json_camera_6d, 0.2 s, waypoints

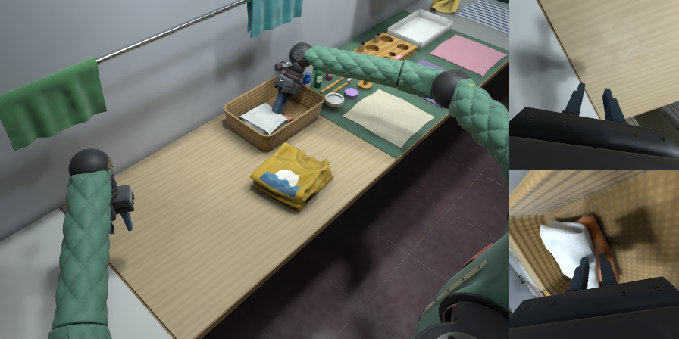R 84 -219 1586, -39 86 34, 59 -5 81, 21. L -334 142 1079, 7 69 72, 98 -18 7, 34. Base. Camera 1027, 2 -70 -71
{"right": {"position": [0.084, -0.219, 1.586], "rotation": [-0.710, -0.511, 0.485, 0.588, -0.051, 0.807], "gripper": 0.021}, "left": {"position": [-0.334, 0.142, 1.079], "rotation": [-0.175, -0.703, 0.689, 0.982, -0.175, 0.070], "gripper": 0.034}, "base": [0.000, 0.000, 0.000]}

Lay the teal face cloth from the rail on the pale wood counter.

{"right": {"position": [0.084, -0.225, 1.579], "rotation": [-0.710, -0.509, 0.486, 0.594, -0.063, 0.802], "gripper": 0.024}, "left": {"position": [-0.334, 0.142, 1.079], "rotation": [-0.175, -0.704, 0.689, 0.982, -0.176, 0.070], "gripper": 0.034}, "base": [0.000, 0.000, 0.000]}
